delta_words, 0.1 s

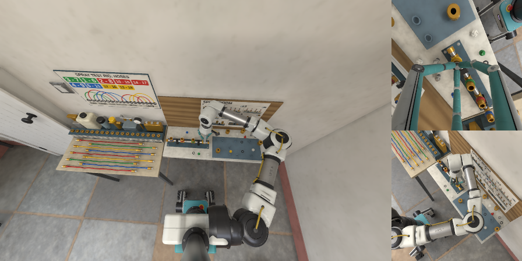R 60 886 406, 0 100 0, -90 0 -44, 8, tips 0 -10 199, 10 6 200, -9 6 200. Base. Camera 980, 0 88 47, 100 0 0

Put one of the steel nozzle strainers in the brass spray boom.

R down 6 close 8t500502499i495497498m504498498 B500500500
